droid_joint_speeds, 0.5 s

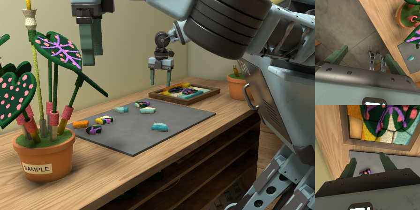R joints 81 100 -75 99 -89 67 114, 344 -622 91, 5 -2 -100, -91 40 -6, 69. L joints 129 48 -75 90 100 -115 45, 512 305 373, -1 0 -100, 0 -100 0, 110. Torso joints 411. Base. Camera 412 973 470, -3 -96 -29, -100 4 -2

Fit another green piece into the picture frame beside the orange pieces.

[0.05, -0.53, 0.25, 0.21, -0.32, 0.39, 0.48, 0.38, 0.00, 0.00, 0.00, 0.00, 0.00, 0.00, 0.00, 0.00, 0.000, 0.000, 0.000, 0.000]
